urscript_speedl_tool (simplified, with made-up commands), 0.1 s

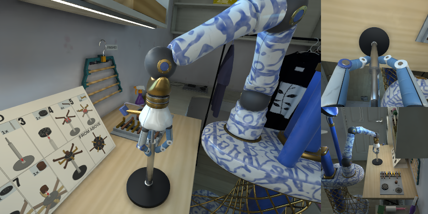R 6 301 352, 0 100 1, 64 -1 77, 15, tips 0 -18 145, 14 9 146, -9 9 143. Base. Camera 1316, 4 41 91, 100 -9 0

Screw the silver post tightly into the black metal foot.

speedl(in_tool([0.000, 0.000, 0.000, 0.00, 0.00, 0.00]), a=5)
rq_move(255)
set_thumb([0.000, 0.000, 0.000])
set_index([0.000, 0.000, 0.000])
set_middle([0.000, 0.000, 0.000])
set_base([0.000, 0.000, 0.00])
